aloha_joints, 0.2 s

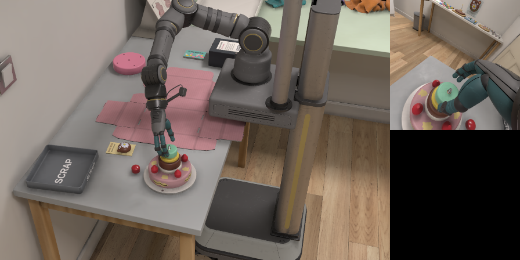R joints -2 72 77 98 -53 37 1, 235 452 130, -34 0 -94, 0 100 0, 59, tips 12 3 104, 18 75 105, 3 75 105. Torso joints 577. Base. Camera -126 1564 1120, 19 -76 -62, -97 -25 1
[-0.032, 1.248, 1.342, 1.716, -0.919, 0.646, 0.010, 0.74, 0.012, 0.003, 0.104, 0.018, 0.075, 0.105, 0.003, 0.075, 0.105, 0.577, 0.000, 0.000, 0.000]

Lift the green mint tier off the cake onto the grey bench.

[-0.041, 1.265, 1.312, 1.716, -0.933, 0.619, 0.002, 0.59, 0.012, 0.009, 0.104, 0.018, 0.068, 0.105, 0.003, 0.070, 0.105, 0.577, 0.000, 0.000, 0.000]
